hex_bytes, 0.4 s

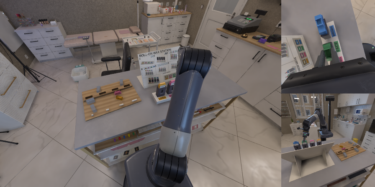R 341 521 650, 33 94 11, 32 0 -95, 21. Base. Head -18 48. Camera 1575, 0 74 67, 100 0 0

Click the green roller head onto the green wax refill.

80380280A7F9802800AE7800800800800800
